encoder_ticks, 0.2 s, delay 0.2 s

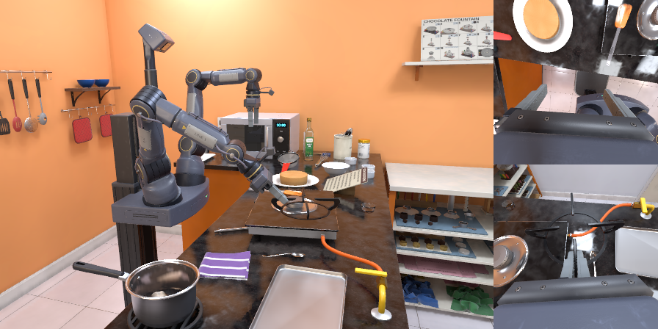R joints 42 25 33 99 -35 16 -5, 593 -336 1036, 70 12 -71, 16 -99 0, 5. L joints -8 -1 3 91 -20 94 11, 362 259 1209, 0 0 -100, 0 -100 0, 110. Torso joints 545. Base. Camera 746 -1455 1430, -23 94 -24, 97 24 -1
2530,2337,2425,3180,1650,2226,1991,5,1956,2038,2086,3086,1825,3113,2171,110,545,0,0,2048

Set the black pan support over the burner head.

2538,2380,2538,3233,1660,2242,1875,0,1956,2038,2086,3087,1825,3112,2171,110,545,0,0,2048
